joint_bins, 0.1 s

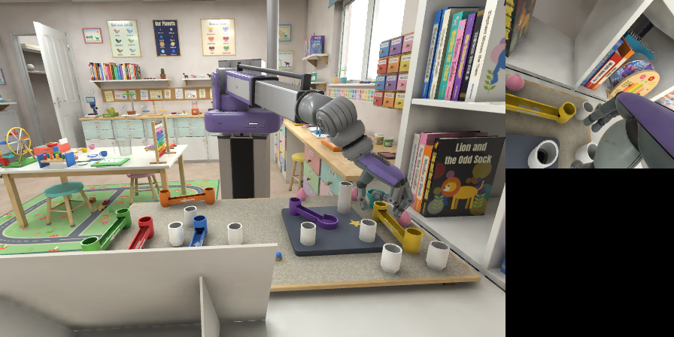R joints -32 83 247 29 -58 -52, 672 499 147, -1 0 -100, 26 97 -1, 50, tips 14 15 122, 24 79 123, 6 80 123, -9 31 79, -18 32 70. Torso joints 695. Base. Camera 1247 318 415, -94 -18 -30, -18 98 -2

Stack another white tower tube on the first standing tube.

129 126 139 128 132 130 136 128 128 128 128 128 128 128 128 128 128 128 128 128 128 128 128 128 128 128
